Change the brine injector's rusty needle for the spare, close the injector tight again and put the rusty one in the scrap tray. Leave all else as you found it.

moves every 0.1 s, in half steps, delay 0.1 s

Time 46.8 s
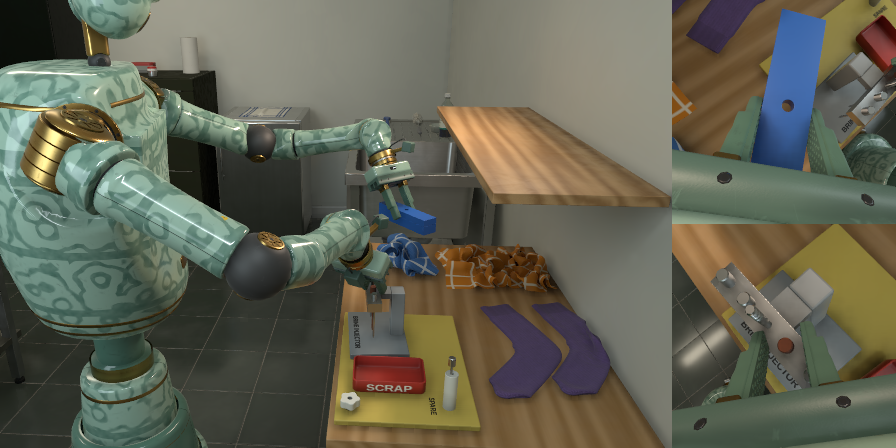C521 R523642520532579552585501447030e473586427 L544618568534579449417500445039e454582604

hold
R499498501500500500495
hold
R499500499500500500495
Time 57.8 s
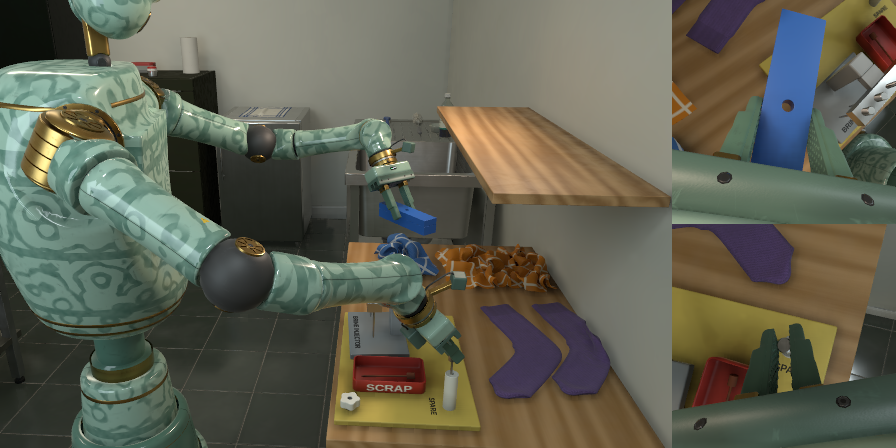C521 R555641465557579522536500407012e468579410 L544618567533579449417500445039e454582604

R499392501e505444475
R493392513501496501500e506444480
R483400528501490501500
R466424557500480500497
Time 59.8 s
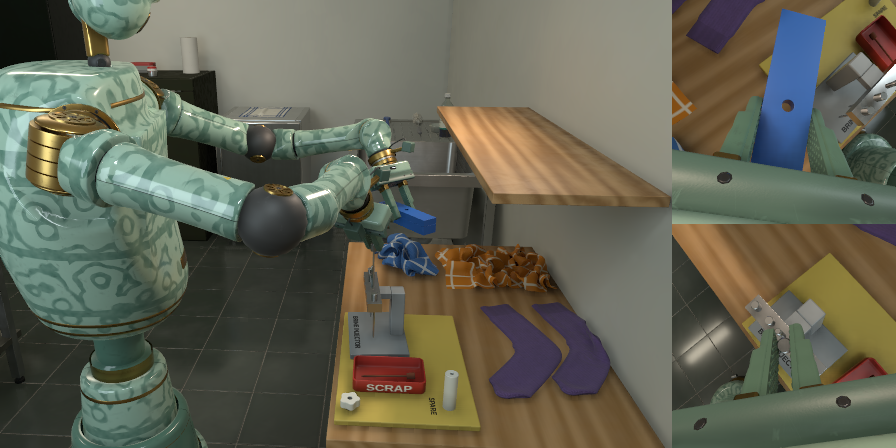C521 R523618520532580551585500447012e479568425 L544618568534579449417500445039e454582604

R500506497
R499516499
R499520499
R497514500
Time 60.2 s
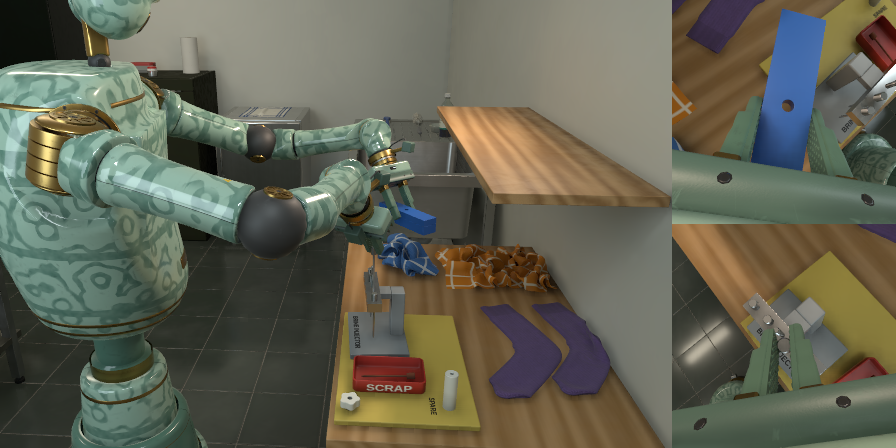C521 R523621520532580551585500447012e478570425 L544618568534579449417500445039e454582604

hold
hold
hold
R500528500
R500558500
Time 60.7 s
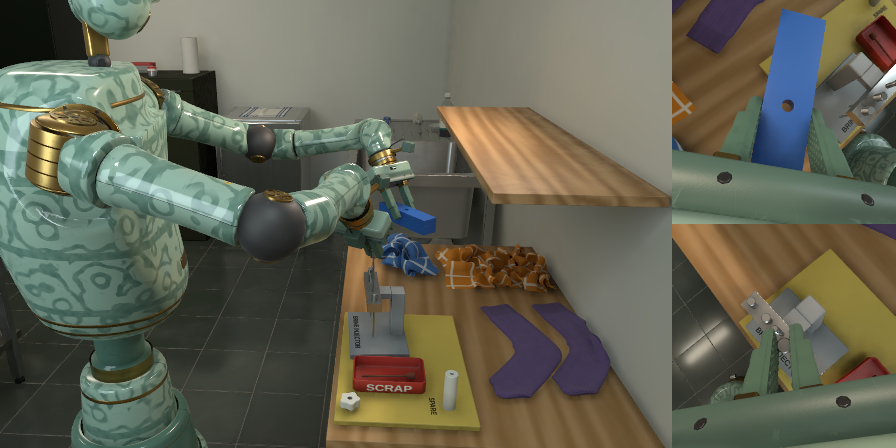C521 R523621520532580551585500447012e478571425 L544618567533579449417500445039e454582604

R500574500
R499570499
R499560499
R499546499
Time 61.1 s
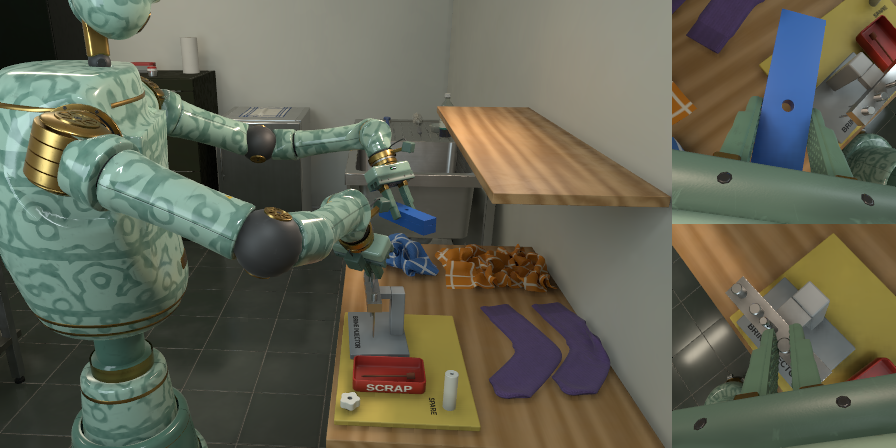C521 R523638520532580551585500447012e476579427 L544619567533579449417500445039e454582604

R499526499
R499512499500500500518
hold
hold
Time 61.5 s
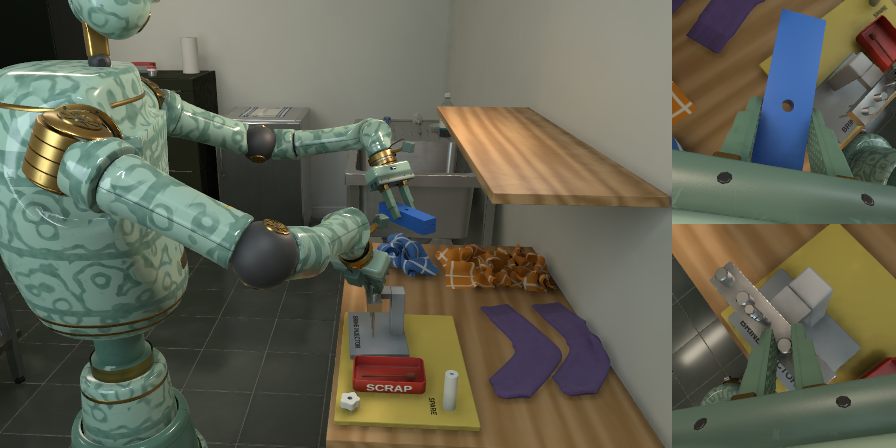C521 R523642520532580551585500447030e475581428 L544618568534579449417500445039e454582604

R500500500
hold
hold
R499468499
R497440494497498500500
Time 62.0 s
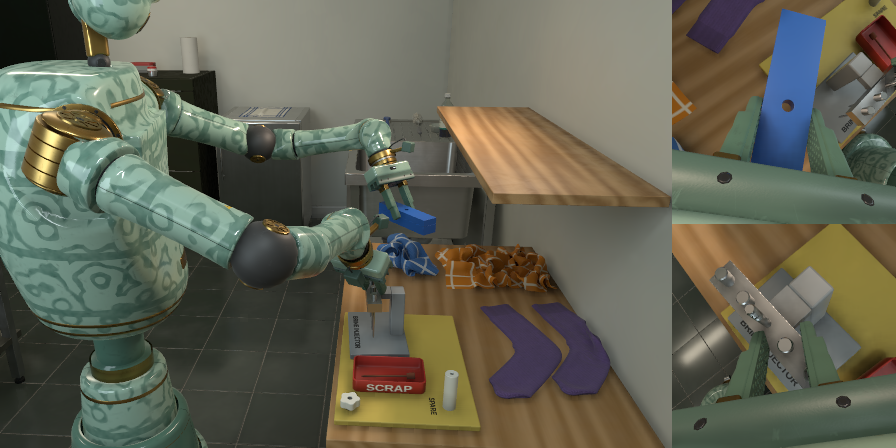C521 R523640520532580551585500447030e476580427 L544619568533579449417500445039e454582604

R490444470490488501500
R481474445482480504518
R478506428476474504500
R475530422473472507500 L497498494500502500500
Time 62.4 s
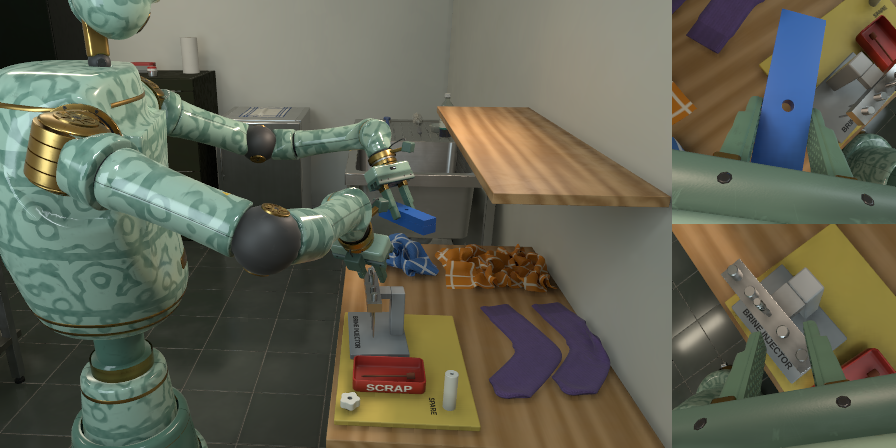C521 R521633512526585546589497455048e476572421 L544618568534579449417500445039e454582604

R475544420473472507500 L484496470500512500500
R475546420473472507500 L467492442500524500500
R475546420472470506500 L454492418500534500500
R477544418472472506500 L448492407500538500500
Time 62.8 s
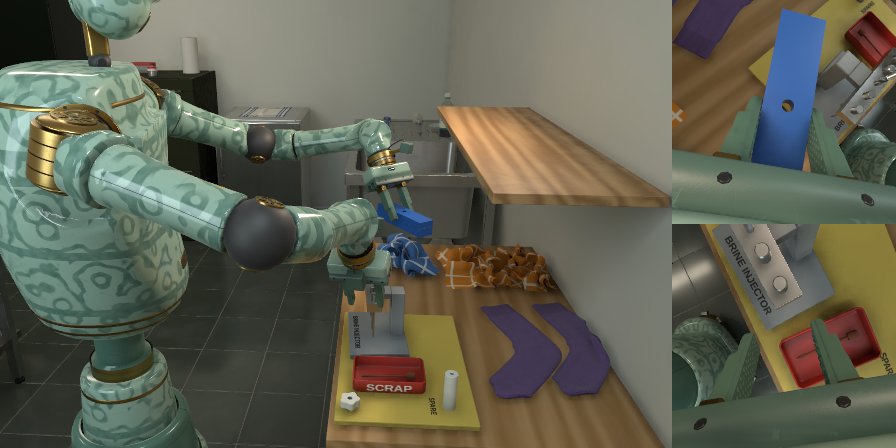C521 R516642495514593533597495475048e475569416 L540618560528580446411500454039e454583603

R475544420472472506500 L447492403500540500500
R475544420473472507500 L447490403499540501500
R478542420473472507500 L447496403499540501500
R480540421472474506500e500488497 L448506410499538499500
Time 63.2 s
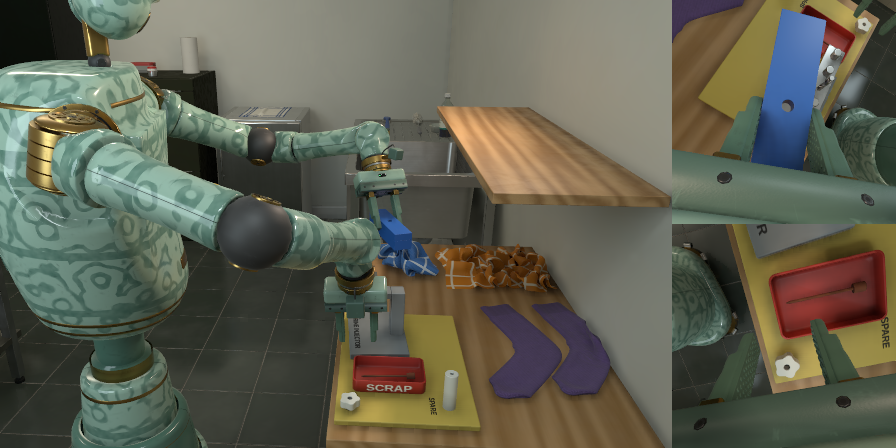C521 R511651478504599516600496497048e474567413 L529616539511580440402500482039e457583598

R483534432476476504500e501490499 L460536430499530499500
R485526449482482504500e501494501 L471560455500520500500
R490516470489490503500 L486562480
L494548494500502500500
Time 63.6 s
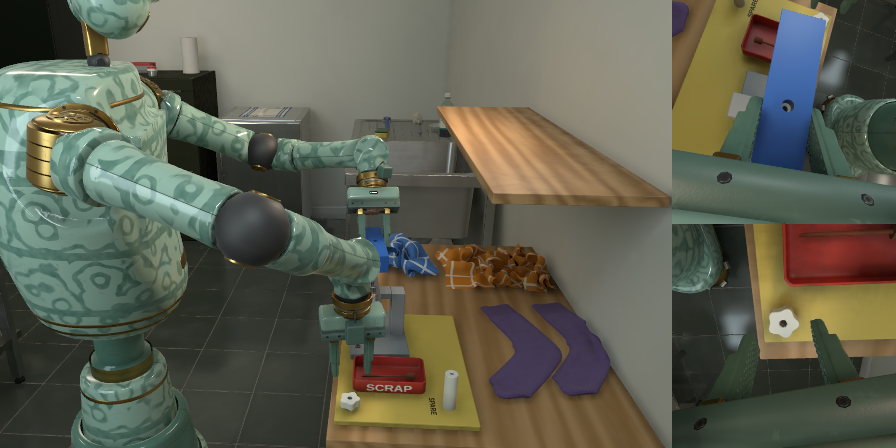C521 R508658465500600501599500513048e474566413 L521625526499579439400500501039e457587592

L500536500
L500528500e494516489
L500516500500500500500
L499506501
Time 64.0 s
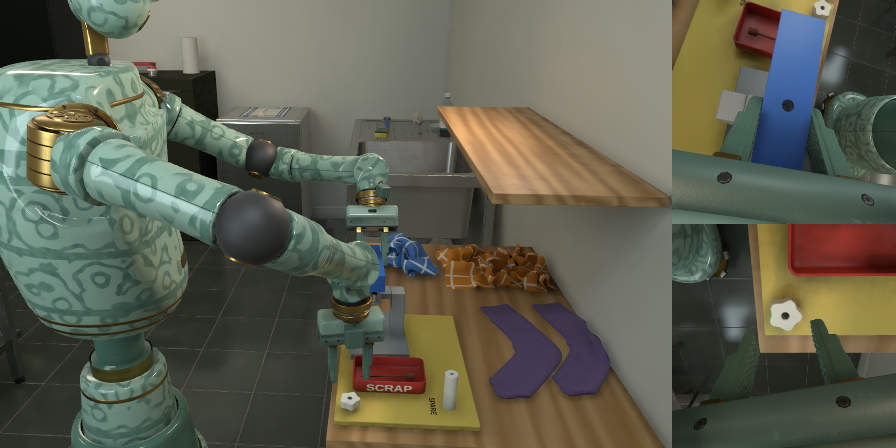C521 R507659465500600500599500514048e474566413 L521633525499579439400500502039e456590590

hold
hold
R500522500 L500512500500500500490
R500544500 L500526500
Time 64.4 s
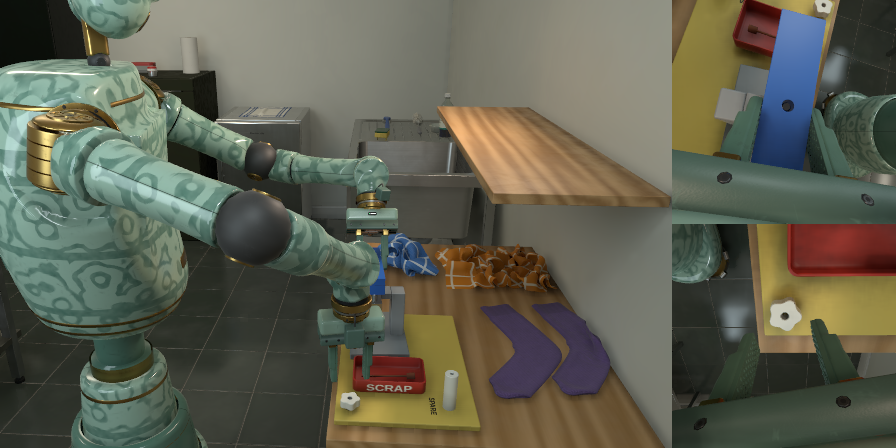C521 R508660465500600500599500513048e474567413 L521634526499579439400500502039e456590589

R500552500 L497532500
R500546500 L499526501
R497542500 L499516501
R499536499 L497508500500500500517
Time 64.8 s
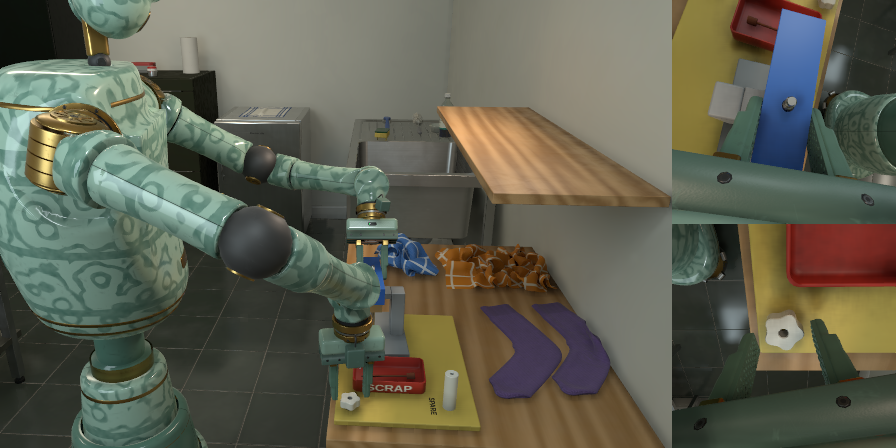C521 R508670465499600500599501513048e474573417 L521640526499579439400500502039e456592588

R500522500
L500500500
R500500500
hold
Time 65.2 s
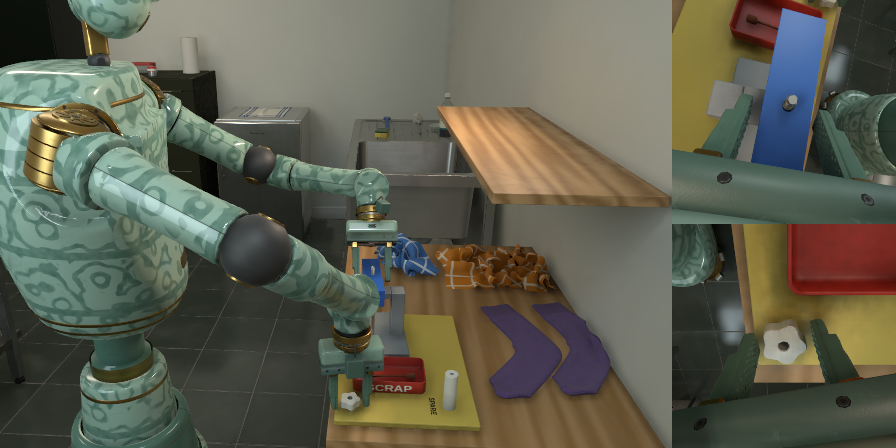C521 R508673465500600500599500513048e474575418 L521640526499579439400500502056e456592588

hold
R499498501500500500460
R499498501500500500460
R500500500500498500461
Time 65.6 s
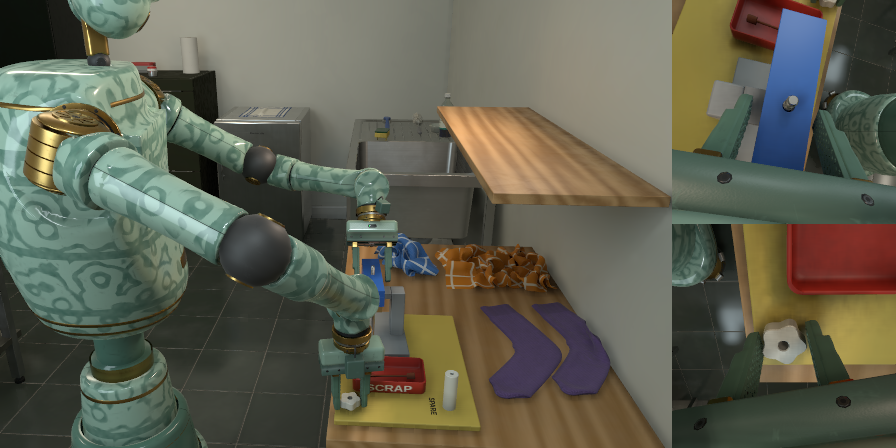C521 R508673465500600500599500514033e474575418 L521640526499579439400500502056e456592588

hold
hold
hold
R499470499500496500500 L499468501
R499438501500490500500 L503438506500498500500
